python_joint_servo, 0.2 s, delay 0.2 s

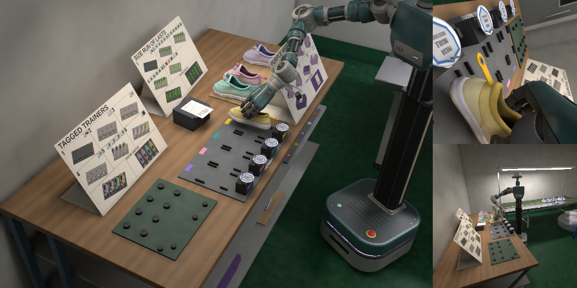R joints 49 58 -72 100 17 -48 23, 602 -286 908, 32 -48 -81, 85 52 3, 33, tips 16 21 124, 21 68 125, 4 70 125, -12 68 121, -28 66 109. Torso joints 782. Base. Camera 1586 1009 2115, -41 -64 -65, -85 53 0
arm.servo_j([0.850, 1.019, -1.261, 1.751, 0.288, -0.846, 0.406])
arm.gripper.move(0.033)
arm.move_thumb(0.016, 0.021, 0.124)
arm.move_index(0.021, 0.068, 0.125)
arm.move_middle(0.004, 0.070, 0.125)
arm.move_ring(-0.012, 0.068, 0.121)
arm.move_little(-0.028, 0.066, 0.109)
torso.move(0.782)
base.move(0.000, 0.000, 0.000)

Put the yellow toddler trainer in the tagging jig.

arm.servo_j([0.822, 0.998, -1.262, 1.732, 0.249, -0.830, 0.426])
arm.gripper.move(0.018)
arm.move_thumb(0.016, 0.038, 0.121)
arm.move_index(0.021, 0.058, 0.122)
arm.move_middle(0.004, 0.064, 0.123)
arm.move_ring(-0.012, 0.067, 0.121)
